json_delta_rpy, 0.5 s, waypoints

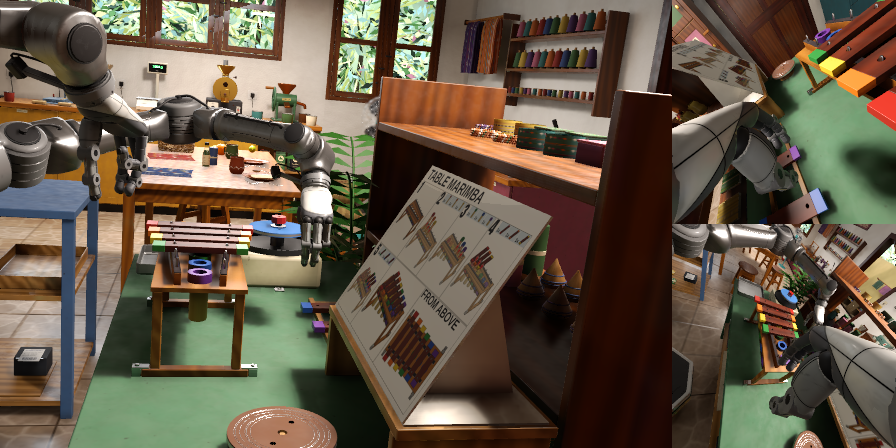R 504 58 336, 0 -1 -100, -8 100 -1, 50, tips 13 18 134, 25 84 135, 7 84 135, -11 44 71. L 578 558 150, 0 -1 -100, -61 79 -1, 44, tips 14 -21 134, 25 -80 135, 7 -81 135, -11 -44 71. Base. Camera 1225 -682 521, -42 88 -21, 89 44 9

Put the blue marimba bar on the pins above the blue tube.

{"right": {"position": {"x": 0.7, "y": 0.3, "z": -0.3}, "rotation": {"roll": -0.4, "pitch": -0.1, "yaw": -0.5}, "thumb": {"thumb_x": -0.6, "thumb_y": -0.7, "thumb_z": 0.0}, "index": {"index_x": 0.0, "index_y": 0.4, "index_z": 0.0}, "middle": {"middle_x": 0.0, "middle_y": -0.1, "middle_z": 0.0}, "ring": {"ring_x": 0.0, "ring_y": -0.2, "ring_z": -0.1}}, "left": {"position": {"x": 38.1, "y": 83.2, "z": -77.7}, "rotation": {"roll": 0.7, "pitch": -0.1, "yaw": -0.2}, "grip": 0.41, "thumb": {"thumb_x": -0.4, "thumb_y": 0.0, "thumb_z": 0.0}, "index": {"index_x": 0.0, "index_y": -0.1, "index_z": 0.0}, "middle": {"middle_x": 0.0, "middle_y": 0.2, "middle_z": 0.0}, "ring": {"ring_x": 0.0, "ring_y": -0.2, "ring_z": -0.1}}, "base": {"forward": 0.0, "left": 0.2, "turn_left": 0.0}}
